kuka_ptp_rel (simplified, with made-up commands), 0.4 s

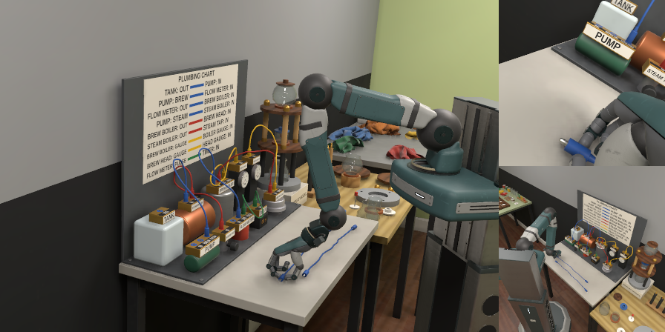R joints 19 70 128 -58 23, 431 -98 -5, 15 20 -97, 79 -61 0, 2, tips 18 34 106, 18 58 108, 6 44 69. Torso joints 779. Base. Camera 965 1376 777, -26 -93 -27, -97 25 6

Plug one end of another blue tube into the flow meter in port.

PTP_REL {A1 -0.10, A2 -1.48, A3 1.10, A4 0.23, A5 -0.26}
GRIP(0.0)
SET_thumb({thumb_x 0.5, thumb_y 8.0, thumb_z -3.9})
SET_index({index_x 1.4, index_y -7.7, index_z -4.2})
SET_middle({middle_x 0.1, middle_y 1.1, middle_z -2.3})
